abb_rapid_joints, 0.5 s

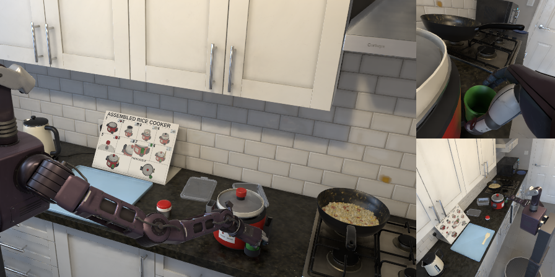R joints 41 37 -19 43 13 -37 79, 635 -487 89, 52 13 -85, 35 -93 7, 62, tips 13 2 105, 20 77 105, 6 77 106, -8 34 55, -18 32 50. Torso joints 855. Base. Camera -451 -1000 991, 76 52 -40, 58 -81 5
MoveAbsJ [40.8,36.6,-19.2,43.0,12.7,-37.3,79.3], vmax, fine, tool0;
g_MoveTo 62.4;
Set_thumb [12.5,1.8,104.7];
Set_index [19.7,76.6,105.5];
Set_middle [5.5,77.0,105.6];
Set_ring [-8.2,33.7,55.4];
Set_little [-17.9,32.3,49.8];
Set_torso [855.3];
Set_base [0.0,0.0,0.0];

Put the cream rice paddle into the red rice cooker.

MoveAbsJ [36.3,44.4,-18.7,61.9,17.5,-50.4,81.6], vmax, fine, tool0;
g_MoveTo 80.6;
Set_thumb [12.5,-10.5,103.7];
Set_index [19.8,88.6,103.8];
Set_middle [5.5,89.4,105.6];
Set_ring [-8.3,33.6,55.6];
Set_little [-17.4,32.4,49.2];
Set_torso [854.4];
Set_base [-0.1,-0.1,0.0];
